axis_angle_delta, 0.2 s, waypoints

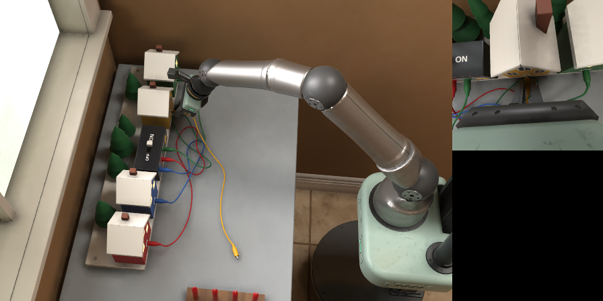R 695 -231 56, 49 -1 -87, -1 -100 0, 11. Camera 463 724 1441, 5 -51 -86, -100 -9 0

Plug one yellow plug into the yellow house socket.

position: 0.9 0.0 0.0; rotation: -0.06 -1.00 0.03 0.6; gripper: 0.0
